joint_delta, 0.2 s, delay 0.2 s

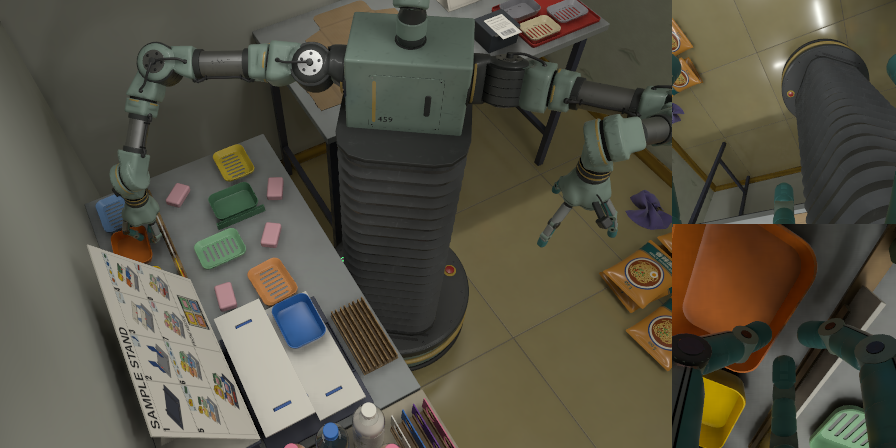R joints 53 92 -93 85 103 -54 -110, 276 -668 45, 5 -9 -99, -49 86 -11, 22, tips 0 -19 147, 17 10 146, -16 9 147. L joints 113 73 -86 124 -121 137 -41, 344 359 378, 0 1 -100, 72 -70 -1, 142, tips 0 82 147, 71 -41 147, -71 -41 147. Torso joints 453. Base. Camera 1134 36 1419, -57 -12 -82, -15 99 -4

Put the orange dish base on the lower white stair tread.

R473464481456500554469499t500500500i499500501m500500500 B500500500
